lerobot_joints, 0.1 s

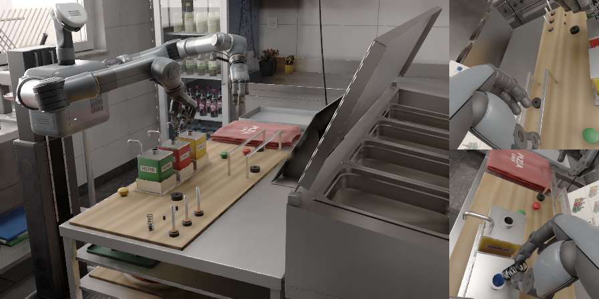R joints 85 57 -64 105 107 -69 0, 530 -13 199, -18 -9 -98, 34 93 -15, 3, tips 18 33 123, 25 60 124, 6 45 64, -14 43 57. L joints 83 80 -66 92 118 -66 -25, 624 254 241, -1 0 -100, -57 82 0, 36, tips 17 -21 124, 26 -73 124, 6 -73 124, -13 -40 67. Torso joints 632. Base. Camera 1389 -1451 649, -41 86 -31, 90 43 -2
{"right_j1.pos": 84.7, "right_j2.pos": 56.7, "right_j3.pos": -63.8, "right_j4.pos": 105.4, "right_j5.pos": 107.2, "right_j6.pos": -69.1, "right_j7.pos": -0.1, "right_grip.pos": 3, "right_thumb_x.pos": 17.5, "right_thumb_y.pos": 32.5, "right_thumb_z.pos": 123.3, "right_index_x.pos": 24.6, "right_index_y.pos": 59.6, "right_index_z.pos": 124.5, "right_middle_x.pos": 5.6, "right_middle_y.pos": 44.8, "right_middle_z.pos": 63.6, "right_ring_x.pos": -13.5, "right_ring_y.pos": 42.7, "right_ring_z.pos": 56.7, "left_j1.pos": 83.0, "left_j2.pos": 80.0, "left_j3.pos": -65.6, "left_j4.pos": 92.2, "left_j5.pos": 118.1, "left_j6.pos": -66.1, "left_j7.pos": -25.5, "left_grip.pos": 37, "left_thumb_x.pos": 16.8, "left_thumb_y.pos": -20.7, "left_thumb_z.pos": 123.7, "left_index_x.pos": 25.9, "left_index_y.pos": -72.7, "left_index_z.pos": 124.3, "left_middle_x.pos": 5.6, "left_middle_y.pos": -73.0, "left_middle_z.pos": 124.4, "left_ring_x.pos": -13.1, "left_ring_y.pos": -40.2, "left_ring_z.pos": 66.8, "t1.pos": 632.2, "forward.pos": 0.0, "left.pos": 0.0, "turn_left.pos": 0.0}

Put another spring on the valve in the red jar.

{"right_j1.pos": 85.2, "right_j2.pos": 58.2, "right_j3.pos": -64.8, "right_j4.pos": 106.7, "right_j5.pos": 108.5, "right_j6.pos": -67.9, "right_j7.pos": -0.5, "right_grip.pos": 0, "right_thumb_x.pos": 20.4, "right_thumb_y.pos": 42.4, "right_thumb_z.pos": 120.8, "right_index_x.pos": 23.7, "right_index_y.pos": 49.0, "right_index_z.pos": 120.6, "right_middle_x.pos": 5.6, "right_middle_y.pos": 44.9, "right_middle_z.pos": 63.6, "right_ring_x.pos": -13.4, "right_ring_y.pos": 42.3, "right_ring_z.pos": 56.7, "left_j1.pos": 83.0, "left_j2.pos": 80.0, "left_j3.pos": -65.6, "left_j4.pos": 92.2, "left_j5.pos": 118.1, "left_j6.pos": -66.1, "left_j7.pos": -25.5, "left_grip.pos": 37, "left_thumb_x.pos": 16.9, "left_thumb_y.pos": -20.8, "left_thumb_z.pos": 123.8, "left_index_x.pos": 25.9, "left_index_y.pos": -73.1, "left_index_z.pos": 124.7, "left_middle_x.pos": 5.6, "left_middle_y.pos": -73.4, "left_middle_z.pos": 124.6, "left_ring_x.pos": -13.2, "left_ring_y.pos": -40.4, "left_ring_z.pos": 66.6, "t1.pos": 631.9, "forward.pos": 0.0, "left.pos": 0.0, "turn_left.pos": 0.0}
